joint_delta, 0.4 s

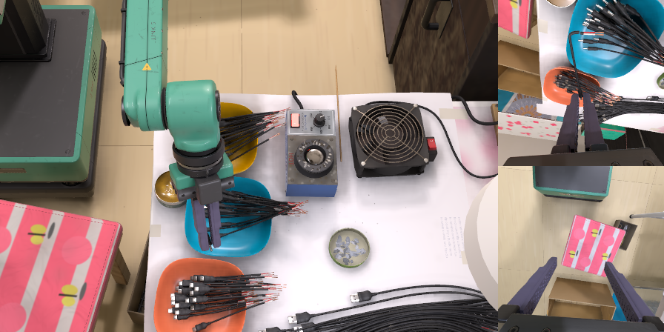R joints 115 6 -87 85 114 -97 82, 420 73 124, 0 0 -100, 0 100 0, 80. L joints -29 123 20 76 117 -57 20, 556 506 106, 47 6 -88, -32 94 -11, 7. Torso joints 328. Camera 925 549 1100, -44 1 -90, 1 100 1

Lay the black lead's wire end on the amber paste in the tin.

R500500500499500499500500 L462470579508599421374501
